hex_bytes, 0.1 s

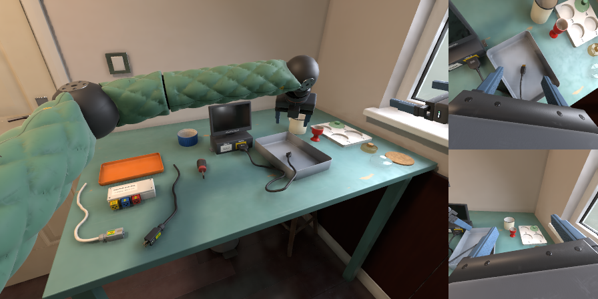R 509 164 555, -16 7 98, 92 -35 18, 110. L 229 289 669, 17 85 51, 95 0 -31, 80. Camera 462, 0 52 86, 100 0 0

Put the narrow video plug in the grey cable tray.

done
